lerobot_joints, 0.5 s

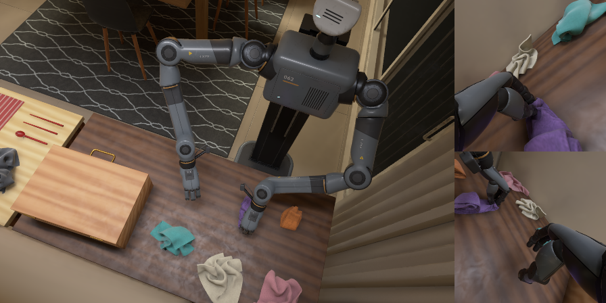R joints 57 86 -106 110 -3 -8 86, 495 -283 906, 2 1 -100, 87 50 2, 52, tips 17 13 124, 27 81 125, 6 81 125, -16 81 121. L joints 51 26 -94 83 9 -60 101, 548 -26 820, 6 -1 -100, -100 4 -6, 0, tips 16 -37 125, 24 -52 125, 6 -52 126, -13 -48 121. Torso joints 773. Base. Camera 861 -95 2074, -45 -9 -89, -34 94 8
{"right_j1.pos": 57.0, "right_j2.pos": 86.4, "right_j3.pos": -105.9, "right_j4.pos": 109.7, "right_j5.pos": -2.9, "right_j6.pos": -8.0, "right_j7.pos": 86.1, "right_grip.pos": 54, "right_thumb_x.pos": 16.8, "right_thumb_y.pos": 12.6, "right_thumb_z.pos": 123.6, "right_index_x.pos": 26.6, "right_index_y.pos": 80.7, "right_index_z.pos": 124.6, "right_middle_x.pos": 5.6, "right_middle_y.pos": 81.2, "right_middle_z.pos": 124.6, "right_ring_x.pos": -15.6, "right_ring_y.pos": 80.9, "right_ring_z.pos": 120.8, "left_j1.pos": 51.1, "left_j2.pos": 25.8, "left_j3.pos": -93.9, "left_j4.pos": 83.2, "left_j5.pos": 8.7, "left_j6.pos": -59.5, "left_j7.pos": 101.3, "left_grip.pos": 0, "left_thumb_x.pos": 16.1, "left_thumb_y.pos": -36.9, "left_thumb_z.pos": 124.8, "left_index_x.pos": 23.9, "left_index_y.pos": -51.9, "left_index_z.pos": 125.1, "left_middle_x.pos": 5.6, "left_middle_y.pos": -51.8, "left_middle_z.pos": 126.2, "left_ring_x.pos": -12.6, "left_ring_y.pos": -47.9, "left_ring_z.pos": 120.9, "t1.pos": 772.8, "forward.pos": 0.0, "left.pos": 0.0, "turn_left.pos": 0.0}

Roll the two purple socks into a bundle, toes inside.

{"right_j1.pos": 57.1, "right_j2.pos": 86.5, "right_j3.pos": -105.9, "right_j4.pos": 109.8, "right_j5.pos": -2.9, "right_j6.pos": -8.0, "right_j7.pos": 86.1, "right_grip.pos": 54, "right_thumb_x.pos": 16.9, "right_thumb_y.pos": 12.8, "right_thumb_z.pos": 123.5, "right_index_x.pos": 27.0, "right_index_y.pos": 80.8, "right_index_z.pos": 124.6, "right_middle_x.pos": 5.6, "right_middle_y.pos": 81.3, "right_middle_z.pos": 124.5, "right_ring_x.pos": -16.0, "right_ring_y.pos": 81.1, "right_ring_z.pos": 120.9, "left_j1.pos": 51.3, "left_j2.pos": 27.3, "left_j3.pos": -93.9, "left_j4.pos": 86.3, "left_j5.pos": 6.9, "left_j6.pos": -61.2, "left_j7.pos": 102.5, "left_grip.pos": 0, "left_thumb_x.pos": 21.3, "left_thumb_y.pos": -74.4, "left_thumb_z.pos": 106.9, "left_index_x.pos": 22.9, "left_index_y.pos": -32.8, "left_index_z.pos": 115.3, "left_middle_x.pos": 5.6, "left_middle_y.pos": -39.6, "left_middle_z.pos": 119.5, "left_ring_x.pos": -13.0, "left_ring_y.pos": -47.8, "left_ring_z.pos": 120.9, "t1.pos": 772.6, "forward.pos": 0.0, "left.pos": 0.0, "turn_left.pos": 0.0}
